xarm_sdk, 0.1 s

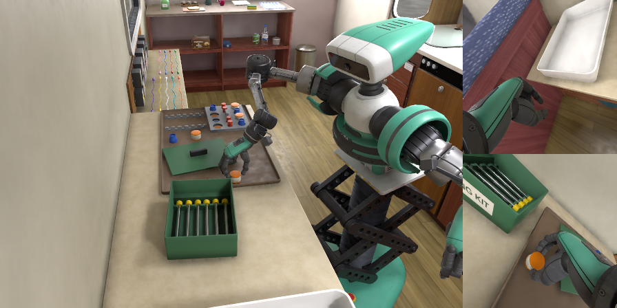R 502 -115 37, -1 1 -100, 98 -18 -1, 40, tips 15 19 124, 23 75 125, 6 74 125, -10 41 66, -21 39 60. L 308 549 204, 0 0 -100, -78 -63 0, 4, tips 15 -33 124, 16 -61 125, 6 -43 74, -10 -40 66, -21 -39 60. Base. Camera 870 850 779, -29 -79 -54, -94 34 0
right.set_servo_cartesian([501.7, -115.1, 37.3, -179.5, -0.6, 79.9])
right.set_gripper_position(356)
right.move_thumb(15.0, 19.3, 124.3)
right.move_index(23.5, 75.2, 124.9)
right.move_middle(6.3, 74.0, 125.1)
right.move_ring(-10.1, 40.5, 66.4)
right.move_little(-21.1, 39.0, 59.8)
left.set_servo_cartesian([308.1, 548.9, 204.2, -179.8, -0.1, -51.1])
left.set_gripper_position(39)
left.move_thumb(15.0, -32.6, 124.3)
left.move_index(15.9, -60.7, 125.3)
left.move_middle(6.1, -43.4, 74.1)
left.move_ring(-10.0, -40.3, 66.5)
left.move_little(-21.1, -39.4, 59.5)
base.move(0.0, 0.0, 0.0)

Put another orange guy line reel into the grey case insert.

right.set_servo_cartesian([501.9, -114.9, 34.3, -179.6, -0.6, 79.9])
right.set_gripper_position(288)
right.move_thumb(15.0, 23.2, 124.3)
right.move_index(23.5, 71.1, 124.9)
right.move_middle(6.3, 69.0, 125.1)
right.move_ring(-10.1, 40.5, 65.9)
right.move_little(-20.7, 39.0, 60.0)
left.set_servo_cartesian([308.0, 548.9, 204.3, -179.8, -0.1, -51.1])
left.set_gripper_position(36)
left.move_thumb(15.5, -33.3, 124.3)
left.move_index(15.8, -60.6, 125.2)
left.move_middle(6.1, -43.5, 74.2)
left.move_ring(-10.1, -40.3, 66.4)
left.move_little(-20.7, -39.4, 59.7)
base.move(0.0, 0.1, 0.0)
